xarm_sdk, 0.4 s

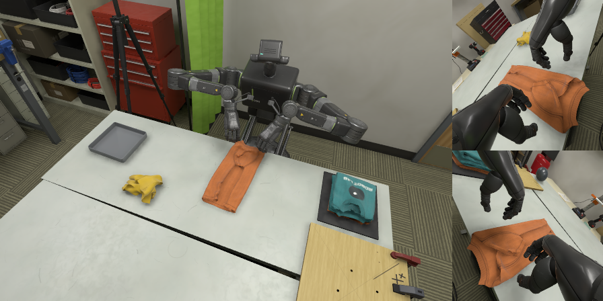R 440 -54 110, -6 0 -100, 86 52 -5, 36, tips 15 21 125, 21 72 126, 4 73 126, -13 73 122, -27 74 109. L 440 105 109, -7 0 -100, -84 54 6, 34, tips 15 -22 124, 21 -71 125, 4 -71 125, -13 -72 122, -28 -74 109. Base. Camera 1349 261 1026, -63 -25 -73, -39 92 2
right.set_servo_cartesian([439.8, -54.0, 110.0, -177.0, -1.8, 121.0])
right.set_gripper_position(322)
right.move_thumb(15.0, 21.1, 124.8)
right.move_index(20.9, 72.2, 126.0)
right.move_middle(4.0, 72.6, 125.6)
right.move_ring(-12.5, 72.8, 121.6)
right.move_little(-27.2, 74.3, 108.9)
left.set_servo_cartesian([440.2, 104.5, 109.3, 176.7, -2.0, -122.7])
left.set_gripper_position(302)
left.move_thumb(15.1, -22.2, 123.9)
left.move_index(21.2, -71.1, 124.9)
left.move_middle(4.3, -71.4, 125.1)
left.move_ring(-12.5, -72.2, 122.0)
left.move_little(-27.8, -74.1, 109.0)
base.move(0.0, 0.0, 0.0)

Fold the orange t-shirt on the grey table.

right.set_servo_cartesian([428.6, -49.4, 72.6, -178.6, -0.8, 119.7])
right.move_thumb(15.0, 21.7, 124.8)
right.move_index(20.9, 71.9, 125.9)
right.move_ring(-12.5, 72.4, 121.6)
right.move_little(-27.1, 74.5, 108.9)
left.set_servo_cartesian([430.4, 89.2, 71.7, 178.4, -0.9, -121.8])
left.set_gripper_position(317)
left.move_thumb(15.1, -22.0, 123.8)
left.move_index(21.2, -72.0, 124.9)
left.move_middle(4.2, -71.6, 125.1)
left.move_ring(-12.5, -73.0, 122.0)
left.move_little(-27.8, -74.9, 109.0)
